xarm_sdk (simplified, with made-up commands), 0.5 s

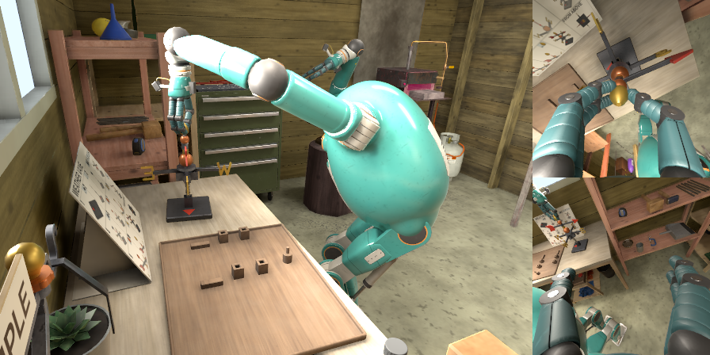R 285 -295 361, 70 51 -50, 48 -85 -21, 126, tips 0 -75 146, 12 74 147, -12 74 147. L 534 365 266, 0 0 -100, 5 -100 0, 15, tips 0 16 145, 12 -15 146, -12 -17 146. Base. Camera 20 1261 525, 26 -89 -37, -96 -29 2
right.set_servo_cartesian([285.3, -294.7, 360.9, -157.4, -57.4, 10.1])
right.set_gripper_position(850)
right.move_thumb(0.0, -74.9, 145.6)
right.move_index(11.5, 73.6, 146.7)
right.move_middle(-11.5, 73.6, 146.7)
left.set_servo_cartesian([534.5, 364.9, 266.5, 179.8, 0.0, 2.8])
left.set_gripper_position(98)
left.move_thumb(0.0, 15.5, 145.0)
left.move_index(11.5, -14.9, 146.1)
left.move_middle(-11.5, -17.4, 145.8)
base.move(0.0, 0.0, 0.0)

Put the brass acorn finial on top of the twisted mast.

right.set_servo_cartesian([285.4, -294.7, 360.8, -157.4, -57.4, 10.1])
left.set_servo_cartesian([531.6, 364.1, 266.4, 179.6, -0.3, -47.9])
left.set_gripper_position(0)
left.move_thumb(0.0, -4.6, 135.1)
left.move_index(11.5, 0.4, 139.8)
left.move_middle(-11.5, 0.0, 139.3)
base.move(-0.1, -0.2, 0.0)
